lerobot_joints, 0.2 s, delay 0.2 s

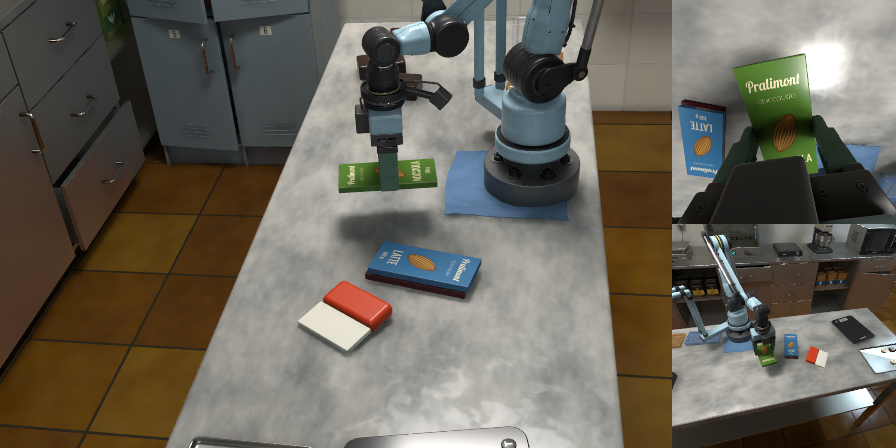R joints 8 -12 127 -1 90 16, 245 -38 990, 0 -1 -100, -41 -91 1, 69. Camera 739 1073 1757, -27 -77 -58, -91 40 -9
{"j1.pos": 8.3, "j2.pos": -12.2, "j3.pos": 126.9, "j4.pos": -0.5, "j5.pos": 89.8, "j6.pos": 16.0, "grip.pos": 74}

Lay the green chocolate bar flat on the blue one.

{"j1.pos": -14.6, "j2.pos": -5.7, "j3.pos": 128.8, "j4.pos": 0.1, "j5.pos": 90.1, "j6.pos": 53.7, "grip.pos": 69}
